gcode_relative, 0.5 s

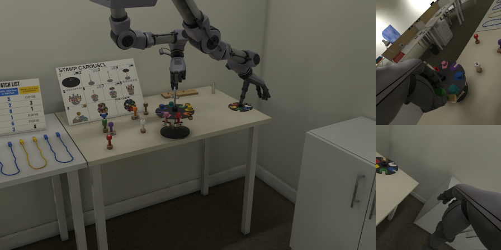R 604 17 991, 0 0 -100, 100 0 0, 96, tips 15 -12 123, 26 105 124, 5 106 125, -16 106 122, -40 102 103. L 354 307 1005, 0 0 -100, 47 88 0, 17, tips 15 -30 124, 22 -62 126, 5 -63 125, -12 -42 58, -27 -39 53. Base. Camera -496 -1306 1608, 46 79 -41, 87 -50 1

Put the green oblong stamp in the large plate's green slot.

T2 G91 G1 X16.2 Y6.3 Z-3.5 A-0.3 B0.0 C-3.7 S2.0
